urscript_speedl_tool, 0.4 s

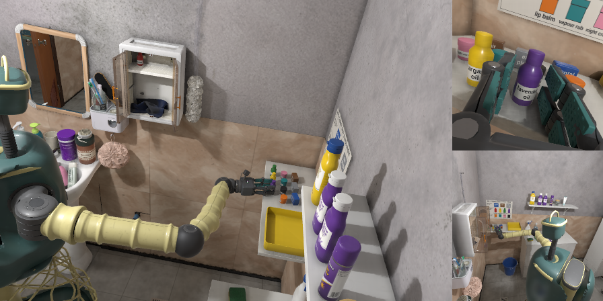R 333 1080 1349, 99 0 12, 12 1 -99, 41. Base. Camera 2110, 6 55 83, 99 -11 0

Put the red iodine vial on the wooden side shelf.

speedl(in_tool([0.094, -0.002, -0.153, 0.18, 0.00, 0.00]), a=5)
rq_move(158)
set_base([0.000, 0.000, 0.000])
